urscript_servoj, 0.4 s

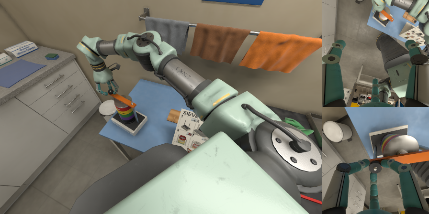R joints 95 2 -112 45 -98 93 27, 642 -51 1065, 0 0 -100, -97 26 0, 32, tips 0 -24 146, 19 13 146, -23 7 147. L joints 146 -3 -133 33 -98 163 -133, 478 70 1532, 0 0 -100, 0 -100 0, 142, tips 0 82 147, 71 -41 147, -71 -41 147. Torso joints 503. Base. Head -32 52. Camera 91 -40 1531, 52 -33 -79, -53 -85 0
servoj([1.6635, 0.0409, -1.9606, 0.7839, -1.7172, 1.6284, 0.4653]) # right
rq_move(198) # right
set_thumb([0.000, -0.024, 0.146]) # right
set_index([0.019, 0.013, 0.146]) # right
set_middle([-0.023, 0.007, 0.147]) # right
servoj([2.5458, -0.0549, -2.3278, 0.5712, -1.7159, 2.8368, -2.3250]) # left
rq_move(0) # left
set_thumb([0.000, 0.082, 0.147]) # left
set_index([0.071, -0.041, 0.147]) # left
set_middle([-0.071, -0.041, 0.147]) # left
set_torso([0.503])
set_base([0.000, 0.000, 0.0000])
set_head([-0.5579, 0.9076])

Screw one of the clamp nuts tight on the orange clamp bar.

servoj([1.6638, 0.0435, -1.9605, 0.7898, -1.7183, 1.6267, 0.4697]) # right
rq_move(186) # right
set_thumb([0.000, -0.027, 0.146]) # right
set_index([0.023, 0.014, 0.146]) # right
set_middle([-0.024, 0.014, 0.147]) # right
set_base([0.000, 0.000, 0.0001])
